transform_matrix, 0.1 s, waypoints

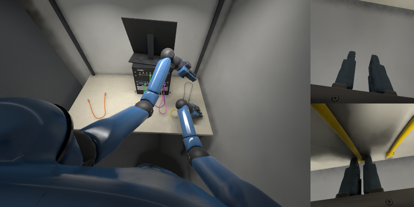R 604 -169 19, 27 -72 -64, 94 35 0, 11. L 689 -35 276, 17 -77 -62, 97 23 0, 26. Base. Camera 99 23 742, 56 19 -81, 32 -95 0
right matrix: -0.222 0.937 0.269 0.604 0.600 0.348 -0.720 -0.169 -0.768 0.002 -0.640 0.019; gripper: 0.011
left matrix: -0.143 0.974 0.175 0.689 0.601 0.226 -0.767 -0.035 -0.787 -0.005 -0.617 0.276; gripper: 0.026
base: 0.000 0.000 0.000

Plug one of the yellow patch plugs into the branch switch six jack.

right matrix: -0.224 0.937 0.267 0.604 0.606 0.348 -0.716 -0.169 -0.764 0.002 -0.646 0.016; gripper: 0.006
left matrix: -0.144 0.974 0.174 0.689 0.601 0.226 -0.767 -0.035 -0.787 -0.005 -0.617 0.276
